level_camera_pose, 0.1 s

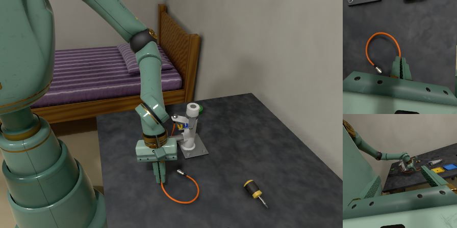R -475 285 356, 94 7 34, 33 10 -94, 110. L -2 579 420, 14 95 -29, -99 15 0, 4. Camera 624, 3 62 78, 100 -5 0
R381571339594507534533510406110 L500645355514595471401515500004

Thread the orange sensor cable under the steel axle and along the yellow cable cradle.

L511644353519595474402517490000
